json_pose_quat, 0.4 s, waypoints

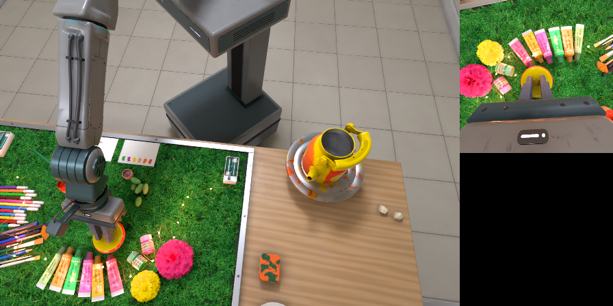R 668 468 59, 31 26 -91, 64 -77 1, 15. Camera 509 744 720, -27 -36 -89, -79 61 -1
{"arm": {"position": [0.668, 0.468, 0.059], "rotation": [0.068, -0.919, -0.334, -0.196], "gripper": 0.015}}

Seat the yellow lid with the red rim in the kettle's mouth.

{"arm": {"position": [0.613, 0.487, 0.118], "rotation": [0.071, -0.914, -0.347, -0.196], "gripper": 0.000}}
